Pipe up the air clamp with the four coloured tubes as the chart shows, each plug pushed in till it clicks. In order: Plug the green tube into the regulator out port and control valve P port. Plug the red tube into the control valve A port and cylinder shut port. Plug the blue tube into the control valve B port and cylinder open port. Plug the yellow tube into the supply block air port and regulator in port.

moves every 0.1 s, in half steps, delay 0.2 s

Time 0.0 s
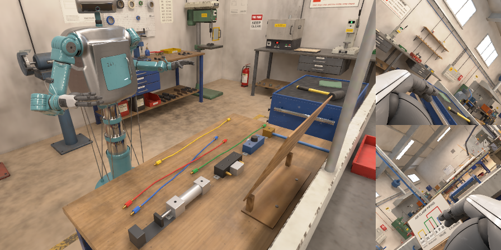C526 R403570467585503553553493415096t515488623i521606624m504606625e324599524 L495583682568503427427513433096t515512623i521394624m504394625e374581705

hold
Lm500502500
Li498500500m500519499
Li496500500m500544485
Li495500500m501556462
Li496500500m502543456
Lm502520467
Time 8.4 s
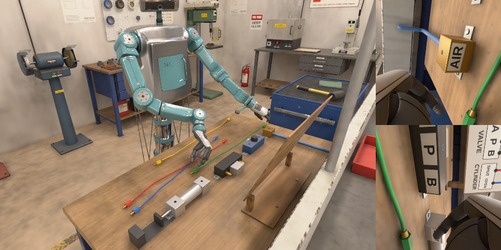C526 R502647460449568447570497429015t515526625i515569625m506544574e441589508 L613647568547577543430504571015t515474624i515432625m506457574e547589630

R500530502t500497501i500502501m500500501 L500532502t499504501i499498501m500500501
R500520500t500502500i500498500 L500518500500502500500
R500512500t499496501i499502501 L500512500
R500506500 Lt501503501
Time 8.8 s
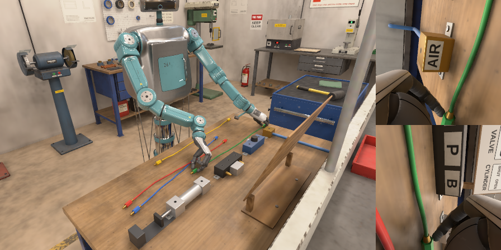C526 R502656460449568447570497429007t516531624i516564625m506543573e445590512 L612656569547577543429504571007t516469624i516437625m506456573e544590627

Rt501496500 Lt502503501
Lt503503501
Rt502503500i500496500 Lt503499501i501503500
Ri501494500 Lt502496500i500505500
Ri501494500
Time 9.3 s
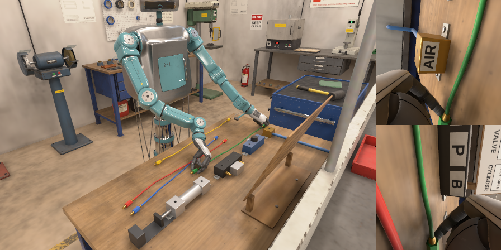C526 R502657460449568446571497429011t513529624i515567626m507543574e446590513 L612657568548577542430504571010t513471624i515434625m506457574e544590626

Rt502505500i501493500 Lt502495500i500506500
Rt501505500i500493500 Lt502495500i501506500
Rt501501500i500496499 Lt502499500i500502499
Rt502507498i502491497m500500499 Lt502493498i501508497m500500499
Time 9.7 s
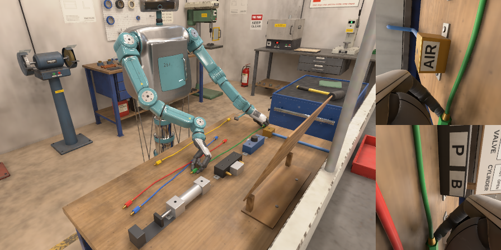C526 R502657460450568446571497429007t514531624i515562626m506543574e446590513 L612657568548577542430504571007t513469624i515438626m506457574e544590626

Rt503514495i503485494m500500497 Lt503487496i502514495m500500497
Rt503518494i503482493 Lt504483494i503518494
Rm500500497 Li503517494m500500497
Rt503518494i503482493m500500497 Lt504483495i503517494m500500497
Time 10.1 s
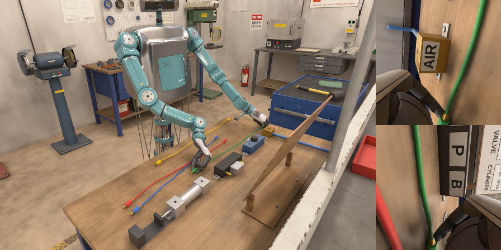C526 R502657460450568446571496429005t514532624i516560626m507544573e446590513 L612657568548577542430504571005t513468624i515439625m506456573e544590626

Ri503483494m500500497 Lm500500497
Rm500500497 Lm500500497
hold
Rm500500497 Lm500500497
R500502500502500500500t503520493i504480492m500500497 L500506502500498502500t504481493i504520492m500500497
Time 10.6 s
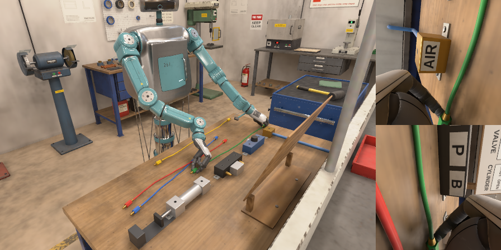C526 R502657460449568446571497429003t514533624i516559626m507544568e446590513 L612657568548577542430504572004t513467624i516440625m507456568e544590626

R498494498507500495500t503523491i504477490m500500497 L500498504495498508500t504478492i504522491m500500497
R498486498513500489500t503524491m500500497 L497488506489500513500i504523490m500500497
R496476498520500482500m500501498e452496462 L495478510482500518500t503477491i503523490m500499498e519492550
R494468495525500477500t503520493i500480492m500501498 L493468513475498523500t502483494i502516494m500499498
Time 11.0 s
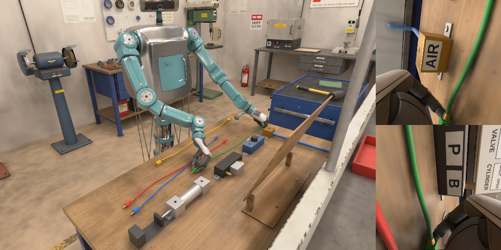C526 R502656460451570448570497429003t515533624i519559626m507544565e444590512 L612657569545580541430504571003t514466624i517440625m507456565e545590627

R491470493527498475500t503518494i499483493 L486472515473498525500t501486495i502513496
R491478493529498475500t503516495i498484494 L483478512473498525500t502483495i503515495
R491484493529498475500t503513496i499487495 L481484510473498527500t501485495i502514495
R489486491527498473500t502511497i500490497 L481486506473498527500t501488496i502511496
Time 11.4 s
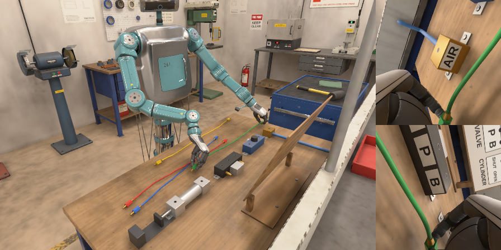C526 R501651459465585462571498429004t514533624i518559626m507545563e433589504 L609652571531592526428504570004t515467624i516441625m507455563e548589638

R489488491527498473500 L484488500473498527500
R489490491527498475500 L486490496473498527500t501489497i502510497
R489490489527498475500 L487492489473498525500
R489492489527498473500 L485494486473498525500
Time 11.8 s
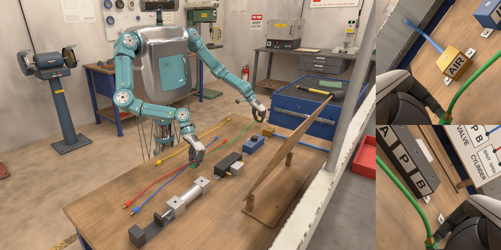C526 R500649458483596480571498430004t516533624i516559626m507545562e422587500 L605649571511599507427503568004t515467624i516441625m507455563e549587647

R489492489527500473500t500513496i502488496 L486494484473498527500
R491494491529500475500t500511496i502489496 L484494482471500527500
R491494491529500475500 L480494478471500525500
R493494491527500475500 L479496476473498525500
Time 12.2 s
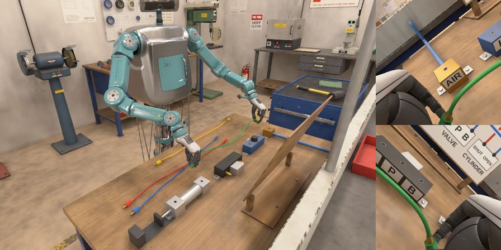C526 R498647457502600499572498430004t516533624i516559626m507545562e413584497 L601647567492599488425502566004t515467624i516441625m507455563e550586650

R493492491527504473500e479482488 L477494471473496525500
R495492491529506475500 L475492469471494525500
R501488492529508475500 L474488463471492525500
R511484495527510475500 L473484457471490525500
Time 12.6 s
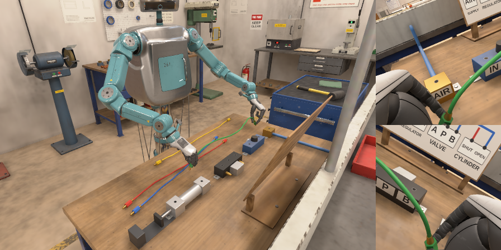C526 R498645456521596519570499429004t516533624i516559625m507545562e408581495 L596646561475591468424502565004t515467624i516441625m507455563e550586650

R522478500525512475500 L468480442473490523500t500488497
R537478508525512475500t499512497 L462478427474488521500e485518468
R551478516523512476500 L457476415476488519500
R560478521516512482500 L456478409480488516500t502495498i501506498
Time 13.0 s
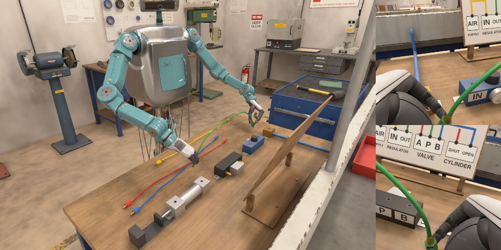C526 R502641456540585534565500424004t516533624i516559625m507545562e407580494 L589642549463577449419500559000t514463623i517445624m507455563e547589647

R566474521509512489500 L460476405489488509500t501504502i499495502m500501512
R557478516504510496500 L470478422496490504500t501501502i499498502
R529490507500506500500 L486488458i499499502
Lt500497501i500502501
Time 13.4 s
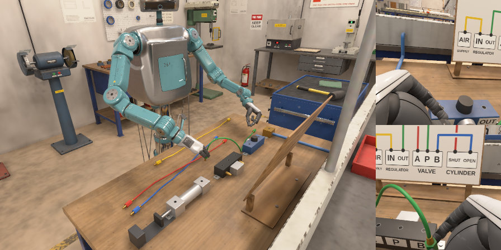C526 R515636460552576538558501419004t515533624i516559625m507545562e413583496 L580636530461567437414499552000t515460623i517446624m507456568e543593637

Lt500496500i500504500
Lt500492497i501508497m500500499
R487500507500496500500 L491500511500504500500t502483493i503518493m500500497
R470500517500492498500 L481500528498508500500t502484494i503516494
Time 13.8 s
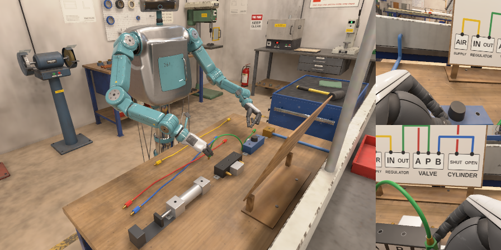C526 R517635460553576537557501418004t515533624i516559625m507545562e416583496 L579635527462567436414498550000t515459625i516446626m507456574e541594632

R442502530500490496500 L470502557498510502500t501493498i501507498m500500497
R419504541502490498500 L461506584498510502500t501497499i501503499m500500497
R408510546502490498500t500514496i502488496 L459510600498510500500t500497499m500500497
R410514546502492498500t500516495i502485495 L460514604498508500500m500500497
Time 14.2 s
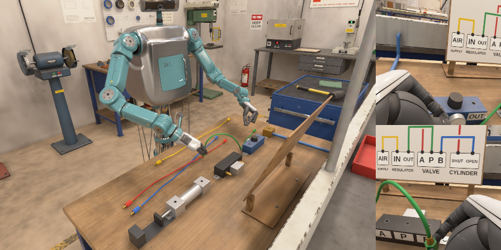C526 R508636465551576540561501421004t515533624i516559625m507545562e408583497 L574636535458566438416499555000t515458624i517448626m507456571e541594640

R415518543498492500500t501518494i503483494 L468518605500508498500i500503499
R419520539493492505500t501520493i503481493 L478520604507508495500
R424522532486494515500t502522491i504478491 L491520604515508490500t500497498
R431522525479494522500t501520493i503481493 L501520599522506482500i501503499
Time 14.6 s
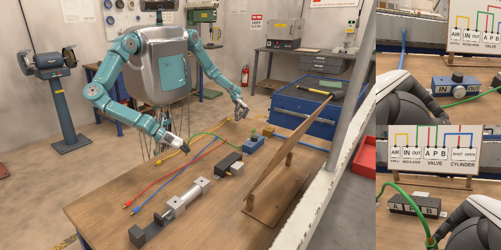C526 R489639474549576542566500424004t514533624i516559626m507545562e390579499 L567639558456567440420500560000t515458624i517447626m507456568e538591662

R445520520475494525500t502522491i504479491 L508520587527506477500
R462516518473494525500t501520493i503481493 L512518572529506475500
R478514514473494525500t501516494i503484494 L514512556529506475500
R489512509471496527500t500510497i501489497 L517508542529504475500
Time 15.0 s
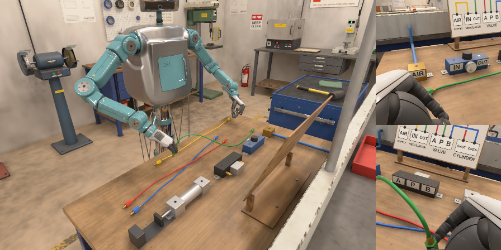C526 R476644479534588532569499427003t514534624i516559626m507545562e379575503 L568644578464581454423501563000t515459624i517447626m507456568e538584677

R499508508471498527500 L520504534529502473500
R503506508471498527500t501511496i502489496 L523500529531502473500
R507504507471498527500t501511497 L523498525531502473500
R509506507471500527500 L520498520529500473500
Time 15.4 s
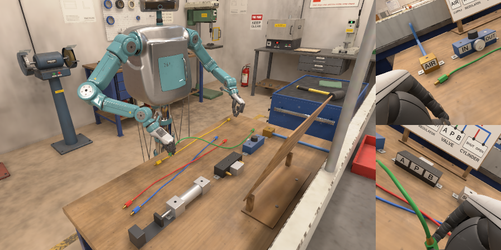C526 R473646481516598513571498429004t514533624i516559626m507545562e379580508 L572646588480594474425502566000t515459623i517447626m507456568e535582681

R509508509471500527500 L516498518529500473500
R509508509471500527500i501490497 L514500516529500475500
R509510511471500527500 L515500514529500473500t501500500i500499500m500500501
R509510509471500527500 L511500511529500473500t500509501i499491501m500500504
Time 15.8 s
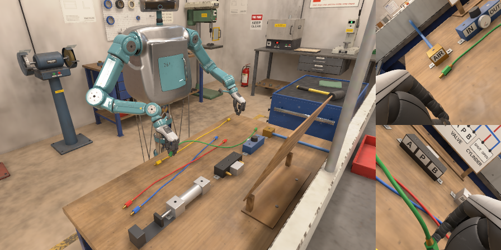C526 R474648482496600492571498430004t514533624i516559625m507545562e386588513 L577645593499600495425503566000t515459623i517447626m507456568e534585679

R509510509471498527500 L507500509529500473500t500518500i498483500m499500506
R509512509471498527500 L507502507529500473500t500518500i498483500
R509514511471500525500 L506502505529500473500t500512500m500500503
R509518511471500525500 L502502502529500475500
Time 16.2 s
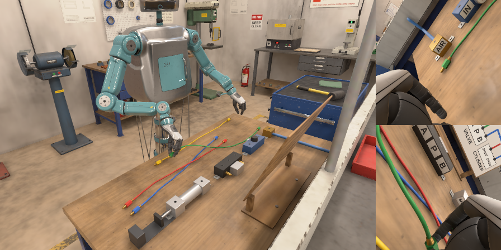C526 R475650483476593471572497431004t514533624i516559626m507545562e395595517 L580645596518597515426503567008t515469624i516437626m506456572e532589675

R507522507471500527500e549518515 L500504502529500475500
R505528507471500527500 L500504500529500473500
R506522505476500521500t502513496i502487496 L498504498525500477500t500499500
R504512504482500516500t502511496i502489496 L498502498520500482500
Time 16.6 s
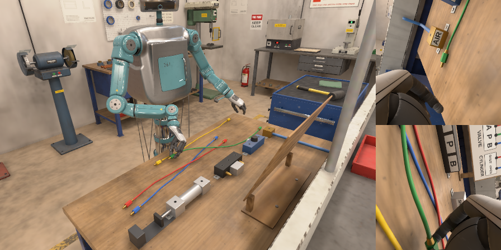C526 R476653484460578453573497432004t514533624i516559626m507545562e405599521 L581645597536586535426504568020t515478624i515428626m507456574e530593669

R502504502489500511500 L498500498511500489500
L498500498504500496500
Rt501512497i501490497
hold
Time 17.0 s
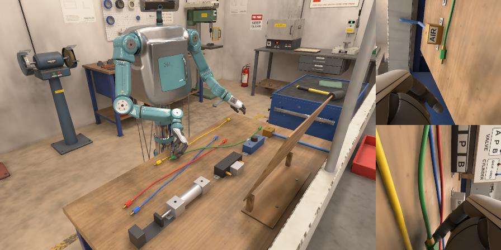C526 R476655484452568444573496432004t515533624i516559625m507545562e411602524 L581645597546577545427504568019t515477624i515428626m507456574e528596663

hold
L509498487500502500500
L520496468502502498500
L532494445504504496500e522506444
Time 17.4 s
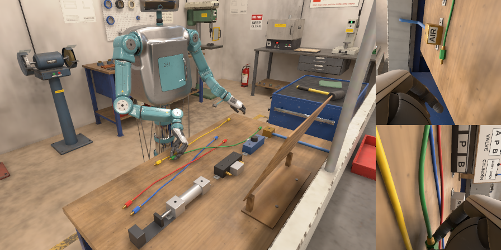C526 R476655484452568444573497432004t515534624i516560626m507545562e412602524 L582645597545577545427504568019t515477624i515428626m507456574e528597663

L542492426507504495500e528506425
L549494417507506493500
L550498415507506493500
L550504415505506494500
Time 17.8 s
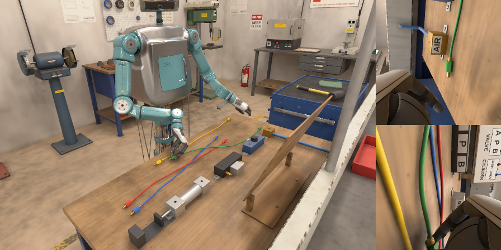C526 R476655484452568445573497432004t515534624i516560626m507545562e412601524 L589644584549574546429503570019t515477624i515428626m507456574e532598652

L550508415505506494500
L545510424505506494500
L535510439505504494500
L520508464
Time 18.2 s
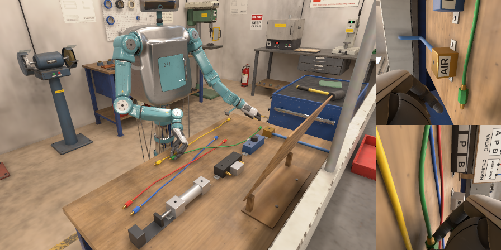C526 R476655484452568445573497432004t515534624i516560626m507545562e412602524 L600645567554569548432503573019t515477624i515428626m507456574e536597632

L509502487
L502500498
hold
hold
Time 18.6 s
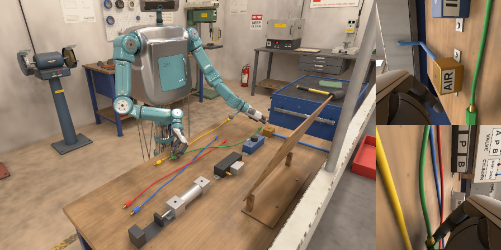C526 R476655484452568445573497432004t515534624i516560626m507545562e412602524 L604646560556567548432503574019t515477624i515428626m507456574e537594621

R493498491 L494500495
R486498482 L487502491
R477498471 L480502482
R472496465t500511496i502488496 L475500475500498500500
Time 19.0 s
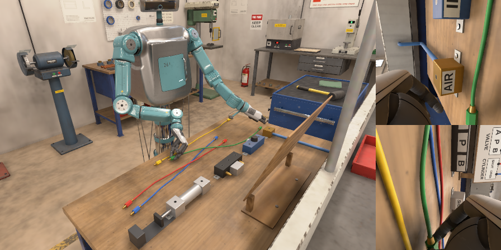C526 R475655483452568445573497432004t515534624i516560626m507545562e411601524 L603646559556568548433503574019t515477624i515428626m507456574e537594621

R466496460 L471498471
R466496460 L471500471500498500500
R472496465 L474502477
R477496471 L478500479498498500500
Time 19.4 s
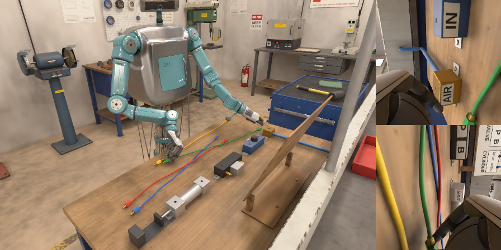C526 R469654476452568445573497432004t514533624i516560626m507545562e406599521 L597646554555568549432503573019t515477624i515428626m507456574e534594617

R486498482 L487500489
L494500495
R498500500
hold
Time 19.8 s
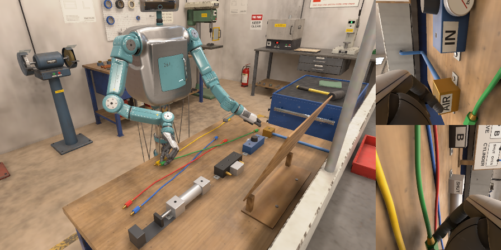C526 R465654471452568445573497432004t514533624i516559626m507545562e401597518 L594646551555568549431504572019t515477624i515428626m507456574e532594613

Li500502500
L502506502502504500500
L505514507502508500500t500495500i500507499m500500499
L507530511500516500500t500498500i500503499m499500500
L507542513500522500500t500497500i500504499
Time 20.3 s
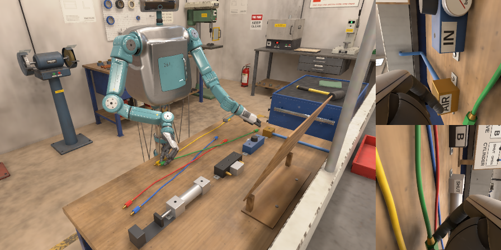C526 R465654471452568445573497432004t514533624i516559626m507545562e401597518 L594647551556568548432503573018t515477624i515430626m507456574e532594613

L503544510500518500500t500501500i500499500m500500501
L501534506500510500500t500498500i500501500
L500526502t501492498i501507498m500500498
L500518500t502485496i502514496m500500497
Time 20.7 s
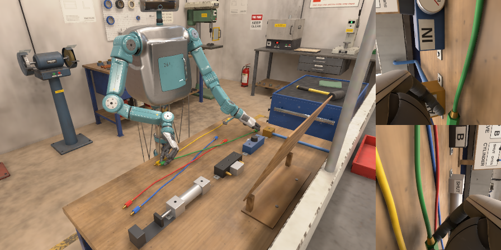C526 R465654471452568445573497432004t514533624i516559626m507545562e401597518 L595655553561567541442503581014t515474624i516433625m506456574e532596618

L498510498t500501501i499497501m500500499
L498506500t501501501i499497501m500500501
Lt502497500i500502500m500500499
Lt502492498i501508498m500500497
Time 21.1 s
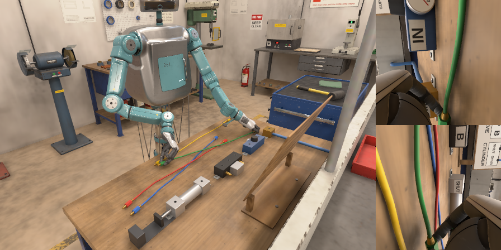C526 R465654471452568445573496432004t514533624i516559626m507545562e401597518 L595657553562567541442504582007t514469623i516437624m506456572e532596617

Lt503485496i502515496
Lm500500497
Li502514495m500500497
Lt503487496i503515495m500500497
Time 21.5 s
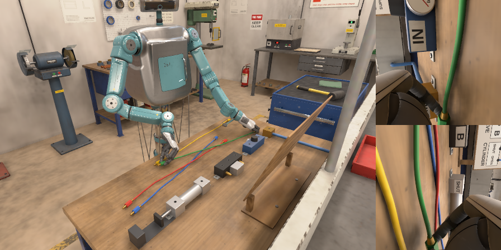C526 R465654471452568445573497432004t514533624i516559626m507545562e401597518 L595657553562567540443504582004t514466623i515438625m506456570e532596617

Lm500500497
Lm500500497
hold
Lm500500497
Lt502486496i502515495m500499498
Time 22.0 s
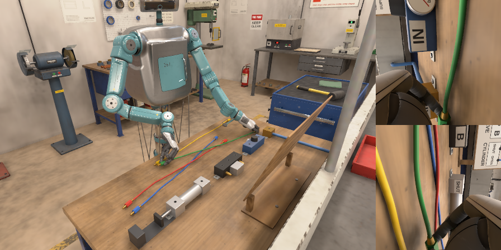C526 R465654471452568445573496432004t514533624i516559626m507545562e401597518 L595657553562567540443504582004t514466623i516439625m507456565e532596617

R500494498504500496500 L500500504497500506500t503481493i503520492
R500484498509500491500e484486484 L499490506491498511500i503521492e513500524
R499474494516500486500 L499478510484496516500
R499468492522500480500 L494468513477496522500t501487496i502513496
R499472490527500477500 L490470519475494525500t500492498i501507498m500500499
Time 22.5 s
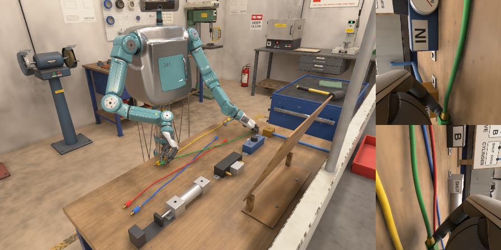C526 R465652471454571447573496432004t514533624i516559626m507545562e400596516 L595657553559571539442504581003t515466623i516440624m507455563e533596619

R502476486527500475500 L488476521475490525500
R504482484527500475500 L487482523475490525500
R506486483527500475500 L485486523477490528500t499490497i501508498
R508488483527500475500 L484488520477488528500
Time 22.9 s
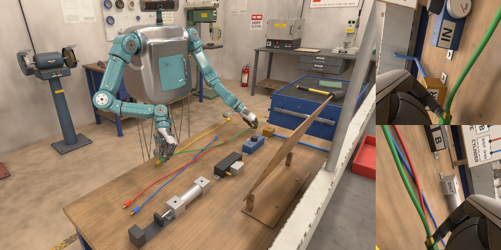C526 R465647469466586460573497431004t514533624i516559626m507545562e392590512 L592652556544585528437507578004t515467624i516440625m507455562e535597630

R508490483527500477500 L484490518479488528500
R510490483527500477500 L484490516479490530500
R514490481527500475500 L484490514479492530500i501509497
R514492483527500475500 L480492514477494528500
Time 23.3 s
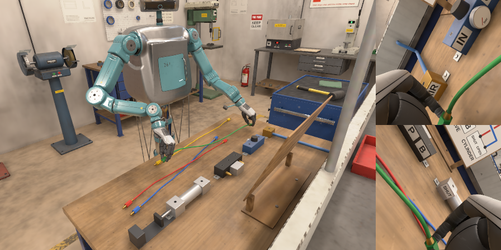C526 R467645466483596478572497431004t514533624i516559626m507545562e387585507 L588649560524596515430506571004t514466624i516440625m507455562e535597639

R516492484527500475500 L481494512475494527500
R518492484527500475500 L479494510475496527500
R520494486527500475500 L477494508473500527500
R519496490527504475500 L475494505473500525500
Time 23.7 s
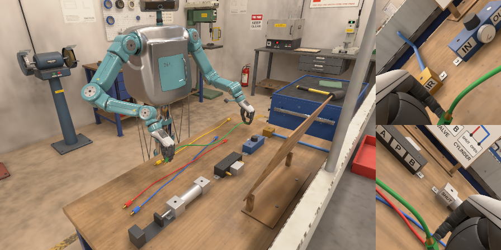C526 R471643463501600498572498430004t514533624i516559626m507545562e385580503 L584648562503600499425503567004t513466624i516440625m507455562e535597646

R521494492527506475500 L476494501473498525500
R523492492527510475500 L478492496473498525500
R529490491527512475500 L483488488473496523500
R539490496525514475500 L485484474475496523500
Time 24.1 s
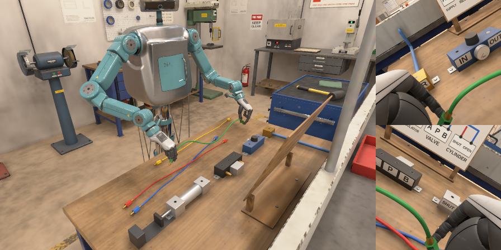C526 R476642462519597517570498428004t514533624i516559626m507545562e386578500 L578646563484597480424501566004t513466624i516440625m507455562e533597653

R548488503523516476500 L487480456475496523500
R563486511521518476500 L487476434476496521500
R577484516521520476500 L485476418478494520500
R589484518514520481500 L486476404482494516500
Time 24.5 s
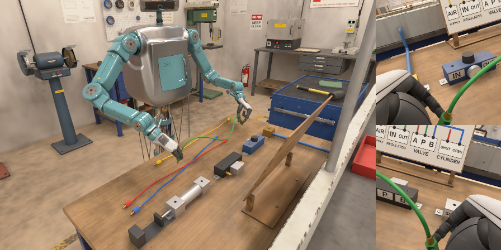C526 R485639461539587530562500422004t514533624i516559626m507545562e390580500 L574642557469587462423500563004t513466624i516440625m507455562e533597653

R593484516509520489500 L489476400489494511500
R597484513504520496500 L495476397t502490497i502509497m500500501
R600484509500522500500 L499476395500494500500t502488496i502512496
R602486505498524502500t502513496i502488496 L501480396502494498500t502485495i502514495e520476410
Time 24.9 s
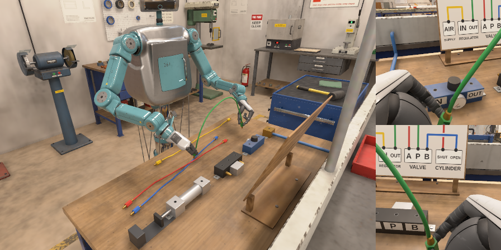C526 R503635464554577533550502414004t514533624i516559626m507545562e402589505 L571637537461577450420498560004t513466624i516440625m507455562e533599638

R600488505498524504500t502516495i502485495 L503484396502494498500t502483494i502516494e534460413
R598492503497528506500t503518494i503483494 L511488401504492498500t502481493i503518493e528454411
R593496500497532506500t503520493i503481493e609496532 L512494409504490498500t503479492i504521492e509454404
R564500499497530506500t503522491i503478491e579488517 L509498435504492496500e498464427
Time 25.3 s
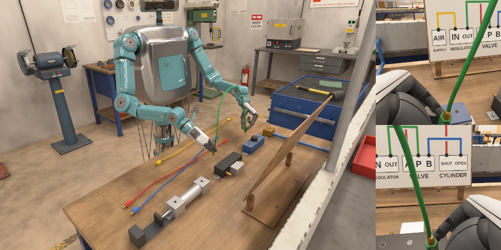C526 R525632465558578524535502407003t514534624i516559626m507545562e423595511 L571633515462578449418498557003t514466624i516440625m507455563e537593619

R532498498498526504500t503523491i503477490e544488505 L506498466504494496500
R508500497498516502500i504478491e518494500 L505500490502494498500i501519492
Rt502515495i503485495e506498501 Lt502486495i499512495m500499499
R500500500t501510497i502490497 Lt502491497i499507497
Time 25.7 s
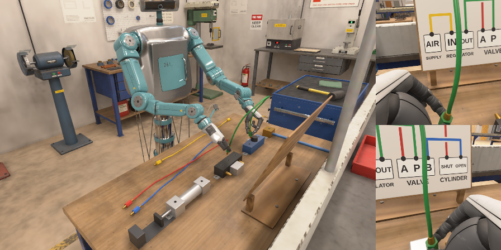C526 R539632464559580511515502401003t514534624i515559626m507545562e440593515 L573632501466580450415497553002t514466624i519441625m507455563e538586604

hold
L500500500
Lt501491498i502509498
hold
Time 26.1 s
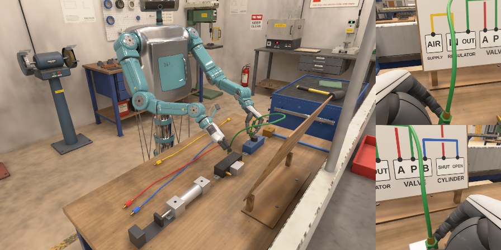C526 R539632464559580509513502401003t514534624i516560626m507545562e441593515 L573632500467580449414497551004t515466623i516440625m507454562e537585603

R502504500 L500502498
R506514501e505494490 L497512494
R510524499e507490487 L495522491
R506528497e509494491 L495526493
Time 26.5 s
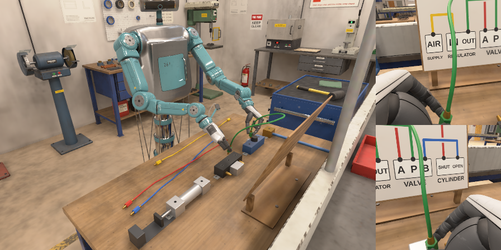C526 R539632464559580509513502401003t514534624i516560626m507545562e441593515 L573632500467580449414497551004t515466624i517439625m507454562e537585603

R504528500 L496526496
R502524502 L500524500
R500520502 L502520500
R498516500 L500516500
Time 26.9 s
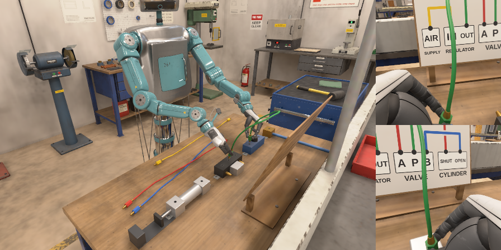C526 R541638464559580509513502401003t514534624i516560626m507545562e442592514 L572637499467580450414497551004t515466624i517439625m507454562e536584600

R498514500500500504500 L498512502502500498500
R498508500496500514500 L500508504511502491500
R498508502493500525500i501488496 L502506504520502484500
R496510502490500533500t500514495i502486495 L501508506526502479500
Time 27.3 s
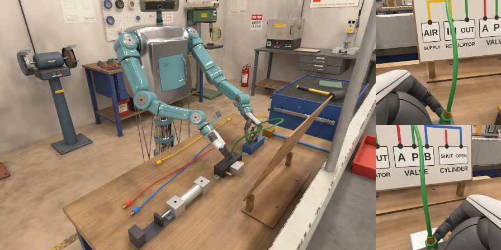C526 R541641464559580509513502401003t515534624i516560626m507545562e443592514 L572641499467580450414497551004t515466624i517439625m507454562e536584599

R496512502492500533500t500516495i502484494 L501508506526500479500t499490497i501512496m500501501e503490490
R494510501496500522500t500518494i503481493 L501508506518500486500t499488496i501514495
Rt499520493i503479492 L502508504t499486495i502516494
Rt499522491i504477490 Lt499483494i502518493
